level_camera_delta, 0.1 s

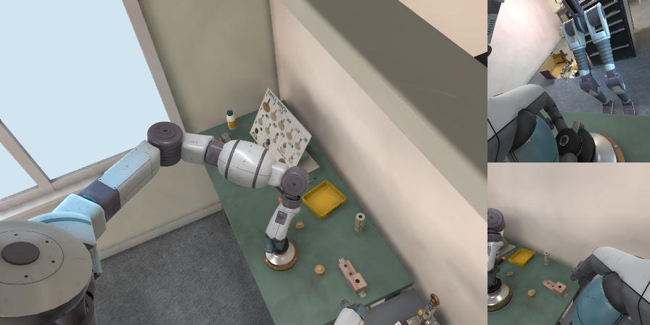R 51 1123 370, -30 88 36, 78 0 63, 119, tips 21 -14 152, 30 130 154, 6 130 155. L -71 1332 726, -1 100 -3, 47 3 88, 20, tips 24 -30 133, 25 -85 135, 9 -56 79. Camera 1438, -11 77 63, 99 15 0

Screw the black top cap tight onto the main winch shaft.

R500499500500500500500t500500500 L498501498501543500485t501493498i501508497m500500500
